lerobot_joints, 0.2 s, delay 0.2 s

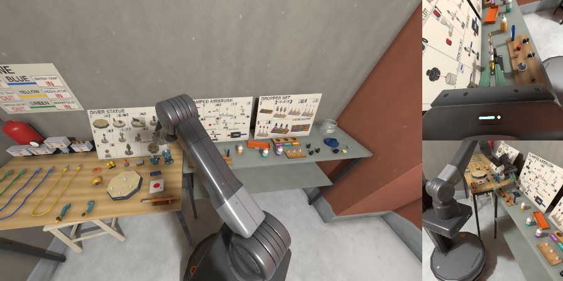R joints -78 63 65 -46 89 -33, 374 497 98, 61 -55 -56, -73 -67 -14, 10. Torso joints 433. Base. Head 36 42. Camera -103 53 681, 60 44 -67, 59 -80 0
{"j1.pos": -78.1, "j2.pos": 63.2, "j3.pos": 65.1, "j4.pos": -45.6, "j5.pos": 88.5, "j6.pos": -33.1, "grip.pos": 9, "t1.pos": 433.0, "forward.pos": 0.0, "left.pos": 0.0, "turn_left.pos": 0.0, "pan.pos": 36.4, "tilt.pos": 42.3}

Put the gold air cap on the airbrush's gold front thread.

{"j1.pos": -77.4, "j2.pos": 62.7, "j3.pos": 65.9, "j4.pos": -45.7, "j5.pos": 87.7, "j6.pos": -33.1, "grip.pos": 6, "t1.pos": 433.0, "forward.pos": 0.0, "left.pos": 0.0, "turn_left.pos": 0.0, "pan.pos": 36.4, "tilt.pos": 42.2}
